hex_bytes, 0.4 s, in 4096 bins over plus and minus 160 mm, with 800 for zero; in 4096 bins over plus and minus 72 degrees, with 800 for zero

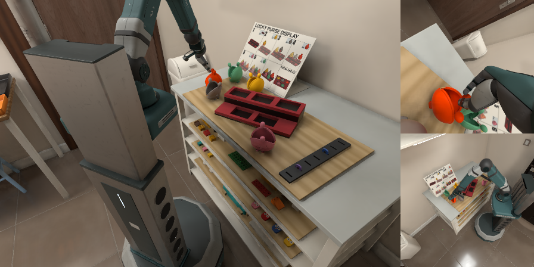R -3 521 1169, 47 88 -4, -23 17 96, 4, tips 15 33 125, 15 61 125, 7 42 72. Base. Camera 1440, -6 63 77, 100 9 0

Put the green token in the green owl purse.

6E29D761284A94D91FF6080080080080080080080080C808800800800
